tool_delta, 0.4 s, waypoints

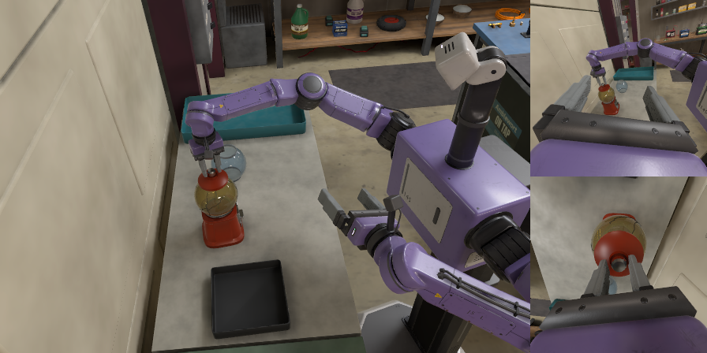R -227 917 1014, 0 100 0, -91 0 -41, 36. L 127 664 629, -39 7 92, 86 38 34, 94. Base. Camera 1222, -4 69 73, 100 6 0

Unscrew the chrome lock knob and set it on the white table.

R500500500500500615500 L500500500 B500500500
